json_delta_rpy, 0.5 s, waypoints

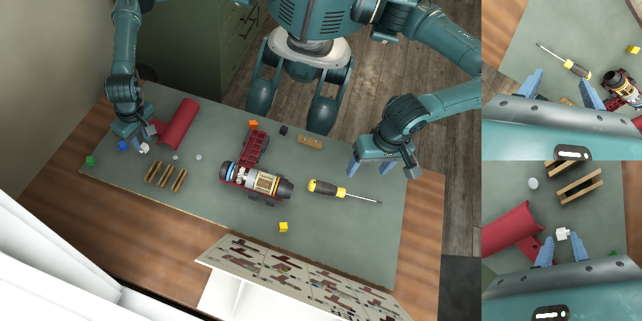R 552 -332 58, 0 0 -100, 98 -20 0, 32. L 477 260 156, 0 0 -100, 44 -90 1, 72. Base. Camera 973 99 839, -51 -16 -85, -36 93 3

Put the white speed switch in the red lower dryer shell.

{"right": {"position": {"x": 0.1, "y": 0.8, "z": -13.9}, "rotation": {"roll": -0.1, "pitch": -0.6, "yaw": 0.5}, "grip": 0.15}, "left": {"position": {"x": -0.2, "y": 0.1, "z": 0.1}}, "base": {"forward": 0.0, "left": 0.2, "turn_left": 0.0}}
